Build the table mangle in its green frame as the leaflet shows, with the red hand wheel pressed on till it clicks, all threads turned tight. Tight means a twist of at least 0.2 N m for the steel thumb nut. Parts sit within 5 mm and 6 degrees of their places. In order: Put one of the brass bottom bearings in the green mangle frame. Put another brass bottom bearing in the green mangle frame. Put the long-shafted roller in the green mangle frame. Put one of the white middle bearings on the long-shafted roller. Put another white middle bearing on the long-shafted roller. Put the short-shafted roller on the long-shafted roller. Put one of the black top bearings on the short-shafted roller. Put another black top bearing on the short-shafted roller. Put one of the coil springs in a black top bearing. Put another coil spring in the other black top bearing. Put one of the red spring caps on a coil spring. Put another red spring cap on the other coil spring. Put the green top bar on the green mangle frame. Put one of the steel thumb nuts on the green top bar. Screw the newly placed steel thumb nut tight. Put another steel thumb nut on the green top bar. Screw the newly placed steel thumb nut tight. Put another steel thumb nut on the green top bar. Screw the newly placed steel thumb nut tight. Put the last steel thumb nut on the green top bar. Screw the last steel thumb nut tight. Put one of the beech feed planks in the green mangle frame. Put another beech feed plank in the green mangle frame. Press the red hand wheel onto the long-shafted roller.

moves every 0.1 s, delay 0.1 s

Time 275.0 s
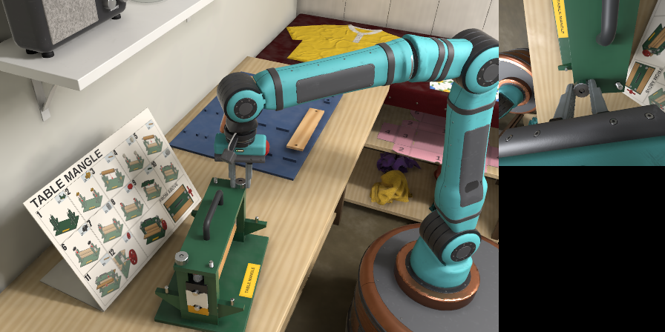C538 R498685473500600500401500516023

R501498501500565500500
R501498501500558500500
R501498501500545500500
R501498501500515500500
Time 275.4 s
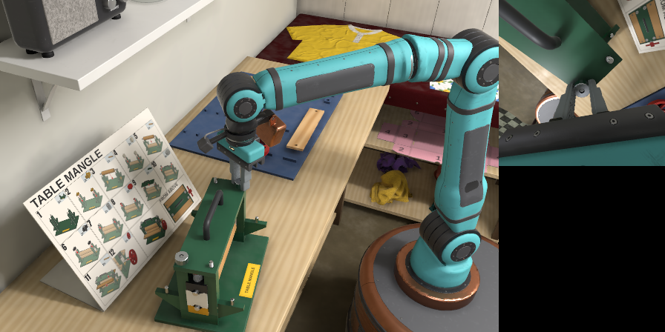C538 R498685473501600500440500580023

R501498501500485500510
R501498501500459500500
R501498501500446500500
R501498501500439500500
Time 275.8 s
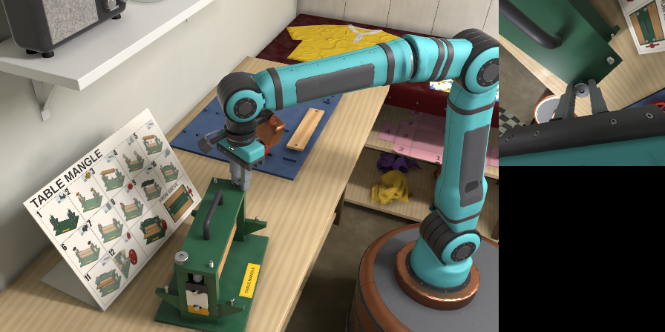C538 R498685473501600500427500568023

R501498501500438500500
R501499501500437500500
R501499501500438500500
R501499500500438500500
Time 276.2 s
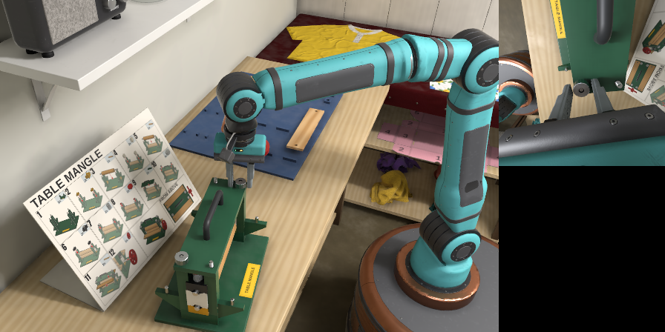C538 R498685473501600500400501499033

R502498500500439500500
R502498500500439500500
R502499501499439500500
R501499501499439501500
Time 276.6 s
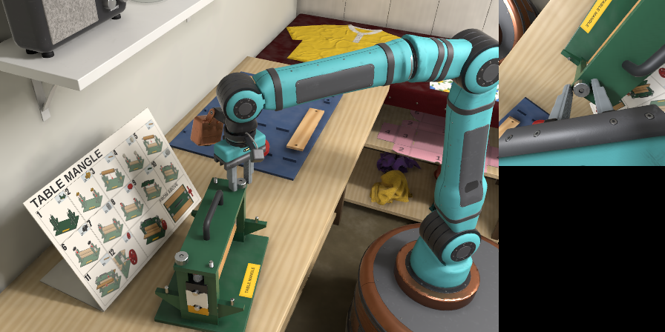C538 R498685473501600501428501431033

R501499501499439501500
R501498500500439501500
R501498500500439500500
R501498500500439500500
